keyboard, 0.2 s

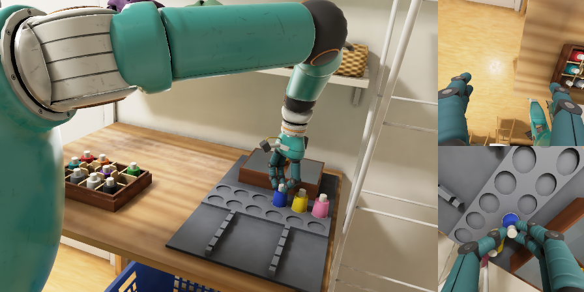R 199 428 810, -2 100 3, -41 -3 91, 10, tips 0 -14 145, 12 15 146, -12 11 146. L -580 289 956, 0 100 0, 96 0 -27, 126, tips 0 75 145, 12 -74 147, -12 -74 147. Base. Camera 498, 3 38 92, 100 -8 0

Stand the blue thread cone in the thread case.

R> r20 x10 index 0 -1 0
